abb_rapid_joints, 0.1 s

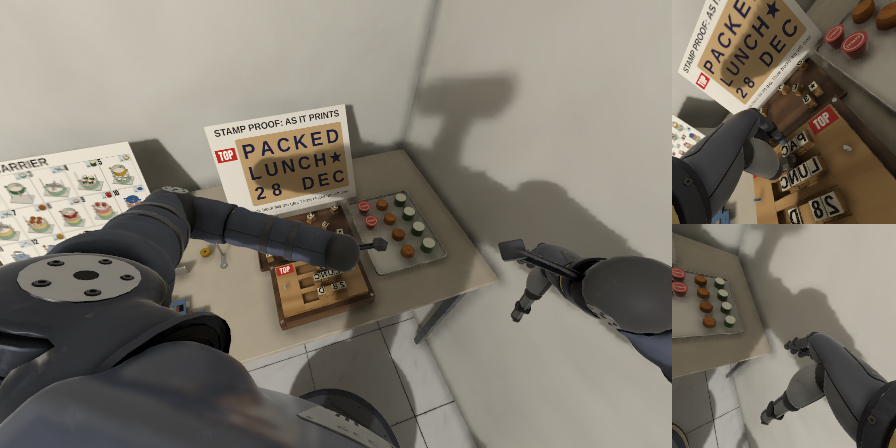R joints 52 45 -59 133 35 -98 69, 458 -147 261, 0 0 -100, 100 0 0, 96, tips 15 -12 123, 21 106 124, 4 106 125, -13 107 122, -28 104 102. L joints 45 45 -83 116 22 -107 114, 412 252 75, -13 12 -98, -67 -74 0, 5, tips 16 -33 124, 15 -61 125, 7 -45 63, -10 -43 56, -22 -42 51. Torso joints 784. Base. Head 29 52. Camera 115 36 708, 53 30 -79, 49 -87 0
T_ROB_R: MoveAbsJ [51.9,44.7,-58.6,132.6,35.4,-97.8,68.7], vmax, fine, tool0;
T_ROB_R: g_MoveTo 96.0;
T_ROB_R: Set_thumb [14.9,-12.0,123.1];
T_ROB_R: Set_index [21.1,105.7,124.2];
T_ROB_R: Set_middle [3.9,106.3,125.3];
T_ROB_R: Set_ring [-12.5,106.7,121.6];
T_ROB_R: Set_little [-28.1,104.4,102.2];
T_ROB_L: MoveAbsJ [45.2,45.3,-83.4,115.6,22.2,-106.6,114.1], vmax, fine, tool0;
T_ROB_L: g_MoveTo 5.1;
T_ROB_L: Set_thumb [15.6,-32.8,123.9];
T_ROB_L: Set_index [15.5,-60.7,125.4];
T_ROB_L: Set_middle [6.8,-45.1,62.5];
T_ROB_L: Set_ring [-9.9,-43.3,55.8];
T_ROB_L: Set_little [-21.8,-41.9,50.9];
Set_torso [784.2];
Set_base [0.0,0.0,0.0];
Set_head [29.4,52.3];

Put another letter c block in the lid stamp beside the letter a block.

T_ROB_R: MoveAbsJ [52.0,44.7,-58.6,132.5,35.5,-97.8,68.6], vmax, fine, tool0;
T_ROB_L: MoveAbsJ [45.1,45.4,-83.5,115.6,22.1,-106.5,114.2], vmax, fine, tool0;
T_ROB_L: g_MoveTo 0.0;
T_ROB_L: Set_thumb [16.1,-37.3,122.9];
T_ROB_L: Set_index [16.0,-55.7,124.4];
T_ROB_L: Set_middle [6.8,-45.1,62.4];
T_ROB_L: Set_ring [-10.0,-43.6,55.6];
T_ROB_L: Set_little [-21.3,-41.6,51.2];
